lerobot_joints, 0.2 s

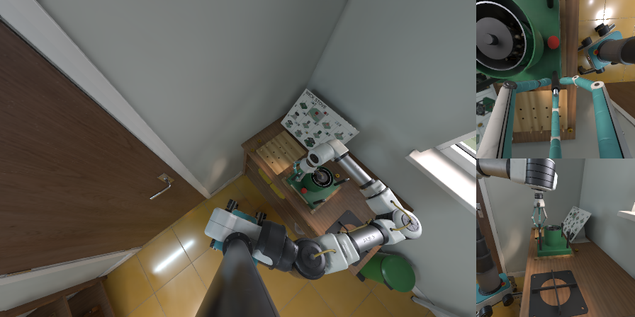R joints 78 56 -85 111 -98 88 118, 430 -197 164, -2 1 -100, -45 89 1, 22, tips 0 -17 199, 16 8 199, -15 8 199. Torso joints 438. Base. Camera 33 13 1137, 34 15 -93, 39 -92 -1
{"j1.pos": 77.5, "j2.pos": 56.2, "j3.pos": -84.8, "j4.pos": 111.2, "j5.pos": -97.7, "j6.pos": 88.1, "j7.pos": 118.1, "grip.pos": 13, "thumb_x.pos": 0.0, "thumb_y.pos": -17.5, "thumb_z.pos": 198.8, "index_x.pos": 15.9, "index_y.pos": 8.0, "index_z.pos": 199.3, "middle_x.pos": -15.0, "middle_y.pos": 8.4, "middle_z.pos": 198.7, "t1.pos": 437.7, "forward.pos": 0.0, "left.pos": 0.0, "turn_left.pos": 0.0}

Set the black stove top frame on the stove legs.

{"j1.pos": 77.5, "j2.pos": 56.2, "j3.pos": -84.8, "j4.pos": 111.3, "j5.pos": -97.7, "j6.pos": 88.1, "j7.pos": 118.1, "grip.pos": 15, "thumb_x.pos": 0.0, "thumb_y.pos": -19.6, "thumb_z.pos": 198.8, "index_x.pos": 17.9, "index_y.pos": 9.5, "index_z.pos": 199.3, "middle_x.pos": -16.3, "middle_y.pos": 9.0, "middle_z.pos": 198.6, "t1.pos": 437.8, "forward.pos": -0.1, "left.pos": 0.0, "turn_left.pos": 0.0}
